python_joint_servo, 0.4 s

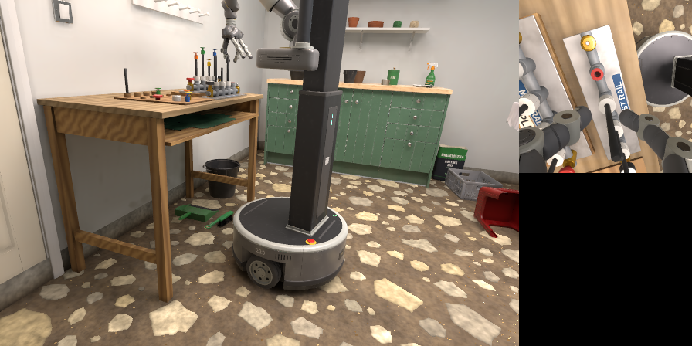R joints -35 45 -74 108 21 82 108, 521 -162 1047, -6 2 -100, -99 13 6, 33, tips 0 -29 175, 30 119 162, 0 27 178, -30 117 163. Torso joints 802. Base. Camera -606 1357 999, 48 -81 -32, -85 -52 5
arm.servo_j([-0.604, 0.781, -1.294, 1.877, 0.375, 1.440, 1.878])
arm.gripper.move(0.033)
arm.move_thumb(0.000, -0.029, 0.175)
arm.move_index(0.030, 0.119, 0.162)
arm.move_middle(0.000, 0.027, 0.178)
arm.move_ring(-0.030, 0.117, 0.163)
torso.move(0.802)
base.move(0.000, 0.000, 0.000)

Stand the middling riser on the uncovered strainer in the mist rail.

arm.servo_j([-0.903, 0.688, -1.407, 1.905, 0.250, 1.516, 1.965])
arm.move_index(0.030, 0.124, 0.157)
arm.move_ring(-0.030, 0.125, 0.157)
